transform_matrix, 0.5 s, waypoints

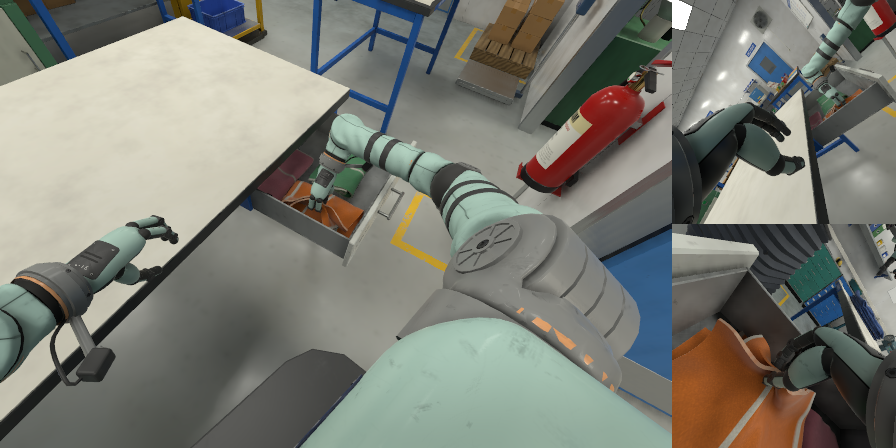R 451 -374 714, 4 5 -100, -28 96 4, 0, tips 17 22 106, 19 39 98, 4 31 86. L 417 -29 921, 21 -37 -91, -45 79 -42, 35, tips 13 -15 105, 17 -63 106, 3 -63 106. Base. Head -43 49. Camera 141 -55 1308, 34 -45 -83, -67 -73 12
right matrix: -0.958 -0.283 0.042 0.451 -0.281 0.958 0.053 -0.374 -0.055 0.039 -0.998 0.714; gripper: 0.000; thumb: 0.017 0.022 0.106; index: 0.019 0.039 0.098; middle: 0.004 0.031 0.086
left matrix: -0.866 -0.452 0.215 0.417 -0.500 0.785 -0.365 -0.029 -0.004 -0.424 -0.906 0.921; gripper: 0.035; thumb: 0.013 -0.015 0.105; index: 0.017 -0.063 0.106; middle: 0.003 -0.063 0.106
base: 0.000 0.000 0.000
head: -0.751 0.851

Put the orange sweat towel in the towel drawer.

right matrix: -0.959 -0.282 0.020 0.452 -0.277 0.954 0.118 -0.372 -0.053 0.107 -0.993 0.706; thumb: 0.016 0.032 0.105; index: 0.016 0.032 0.094; middle: 0.004 0.030 0.085
left matrix: -0.866 -0.453 0.212 0.416 -0.500 0.785 -0.367 -0.029 0.000 -0.423 -0.906 0.921; middle: 0.004 -0.063 0.106
base: -0.001 0.000 0.000
head: -0.749 0.851
